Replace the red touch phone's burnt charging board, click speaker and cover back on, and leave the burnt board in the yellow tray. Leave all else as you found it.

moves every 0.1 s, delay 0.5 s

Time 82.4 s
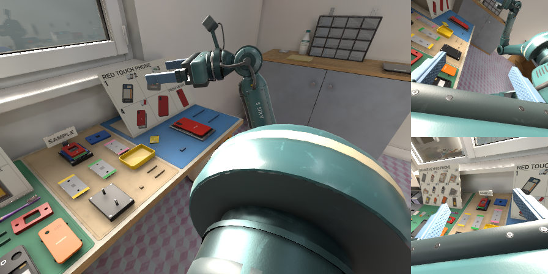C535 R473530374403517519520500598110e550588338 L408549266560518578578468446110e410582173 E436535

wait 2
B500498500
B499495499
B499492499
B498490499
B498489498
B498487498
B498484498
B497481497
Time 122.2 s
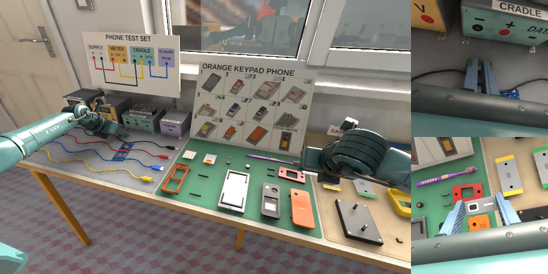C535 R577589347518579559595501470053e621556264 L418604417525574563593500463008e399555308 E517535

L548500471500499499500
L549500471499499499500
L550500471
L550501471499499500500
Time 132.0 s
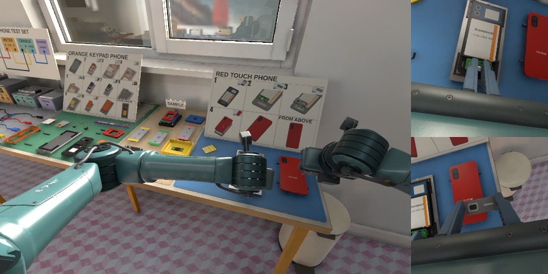C535 R577589347518579559595501470053e621556264 L533598351519574564596499473008e449566325 E517535

L500505500
L500504500
L500503500
L500502500
hold
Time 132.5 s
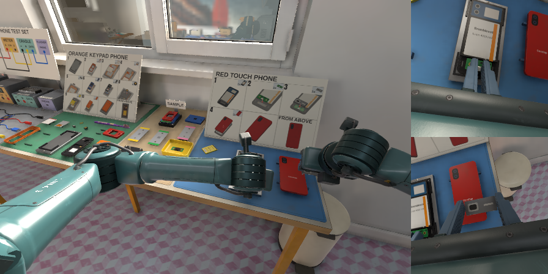C535 R577589347518579559595501470053e621556264 L533600351520574564596500471008e448566325 E517535

hold
L500502500500500500510
L500502500500500500507
hold
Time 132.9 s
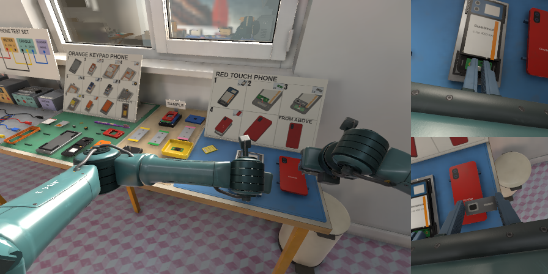C535 R577589347518579559595501470053e621556264 L533601351520574564596500471008e448567325 E517535

hold
L499495500
L497483501
R499500500 L487477503500500500508
R497500500 L471481505
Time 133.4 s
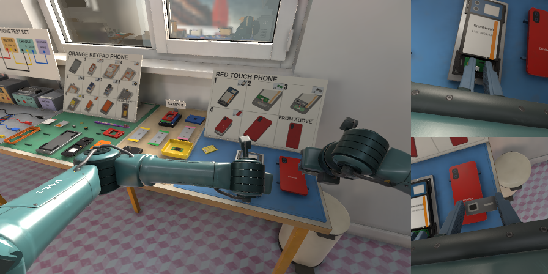C535 R577589347518579559595501470053e621556264 L533601351520574565596500471014e448567325 E517535

R485502502 L457486507500499500511
R466505504 L451490508
R454508505 L449492509500500500507
R450508505500499500500 L448493509
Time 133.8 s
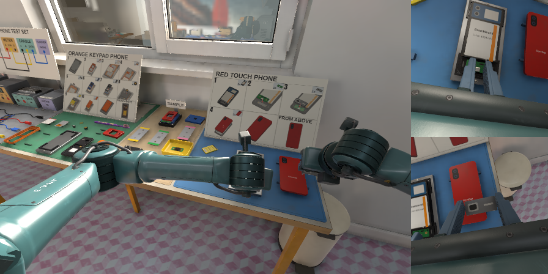C535 R577589347518579559595501470053e621556264 L532597351520574564596500471015e448565325 E517535

R450508505 L449492509500499500508e450484482
R450508505 L449492508
R452509505 L455493507499499501504
R456510505501499500500 L465495506
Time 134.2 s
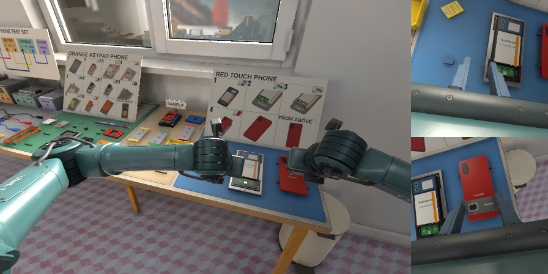C535 R567591348518579559596501470053e617557268 L513591354519574565596500472035e432562324 E517535

R468511503 L478496504500500500500
R485512501
R497509500
R501505500
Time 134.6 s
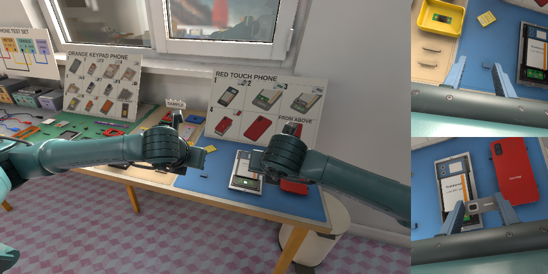C535 R545594350517579559596501471053e602560280 L491587358519574565596500472049e409556316 E517535

R500501500
hold
hold
R500503501
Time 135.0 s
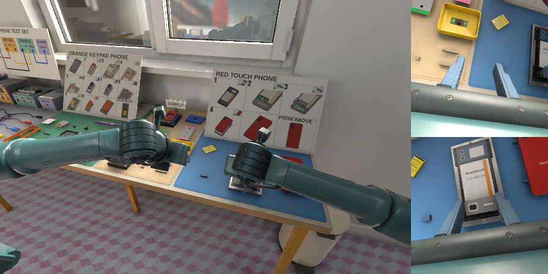C535 R534599351517578560596501472053e591563286 L483586359519574565596500472050e399553310 E517535

R500506501499500501500
R500507500
R500506500
R500506500
R500506500
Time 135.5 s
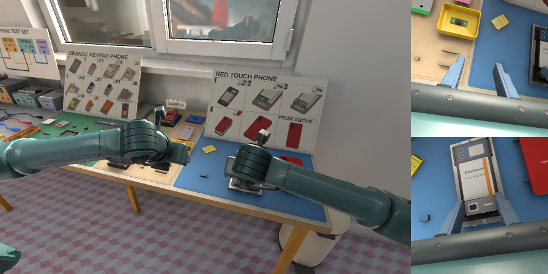C535 R534600351517578560596501472053e591564285 L483586359519574565596500472050e400553310 E517535

R500508500
R500510500
hold
hold
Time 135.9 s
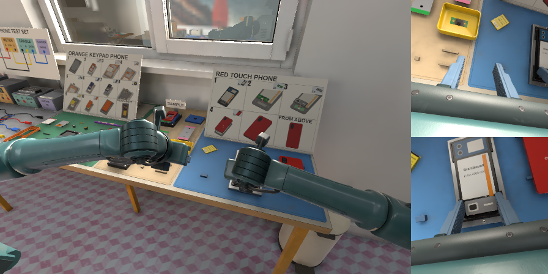C535 R534602351516579559596502472053e591565285 L483586359519574565596500472050e400553310 E517535

R500505501
R500501501
R500500501
R500500501500500500510
R500500501500500500509
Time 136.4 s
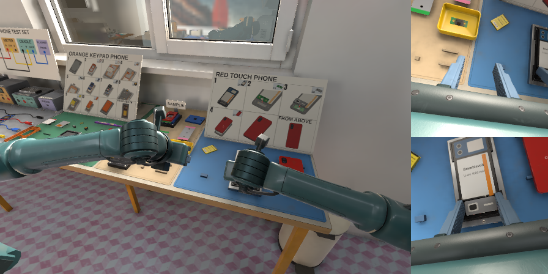C535 R534603352517578560596501472053e591565285 L484586359519574565596500472050e400553310 E517535

hold
hold
R500498500
R501488500
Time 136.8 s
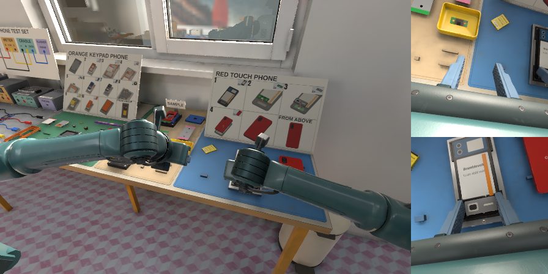C535 R534603351517579559596501472053e591565285 L483586359519574565596500472050e400553310 E517535

R504479500500500500506e505487502
R518481500
R534488501500500500507
R544494503501500500500 L500501500
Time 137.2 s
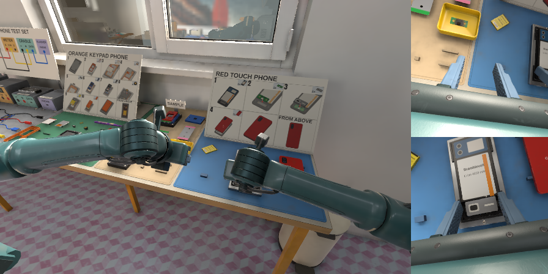C535 R534603352517579559596501472062e591565285 L483586359519574565596500472050e400553310 E517535

R547497503501500500506
R548499502
R546499502501500500504
R538500502
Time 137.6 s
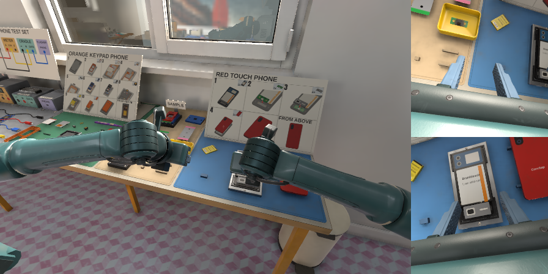C535 R539596352517579559596501472072e594561285 L484586359519574565596500472050e400553310 E517535

R528500502
R515499501
hold
hold
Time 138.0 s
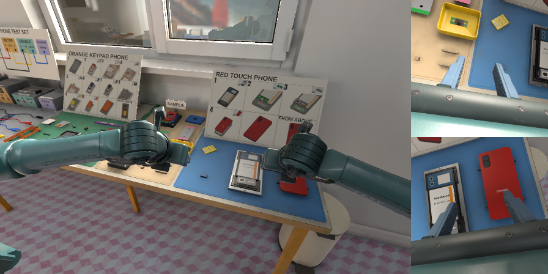C535 R560594353517578560596501472084e608560276 L483586359519574565596500472050e400553310 E517535

hold
R504513513500500499497
R507525523
R505526519
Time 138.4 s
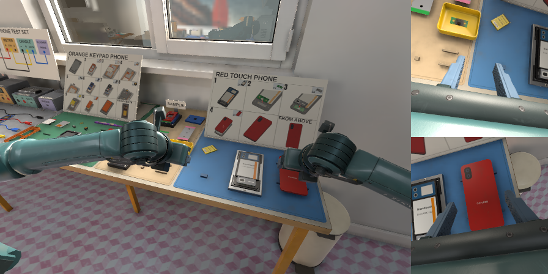C535 R570594353516578561596502472084e615559269 L483586359519574565596500472050e400553310 E517535

R502519509
R501510504
R500504501
R500501500
R500501500500500500460
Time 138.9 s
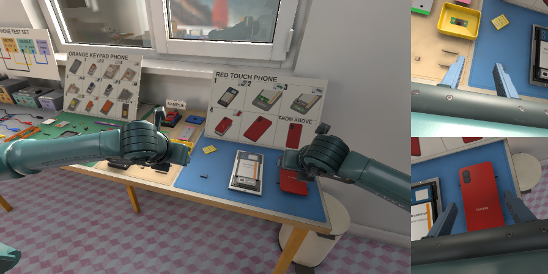C535 R571600358517578561596501472081e613561271 L483586359519574565596500472050e400553310 E517535

R500500500500500500460
R500500500500500500460
R500500500500500500460
R500500500500500500490
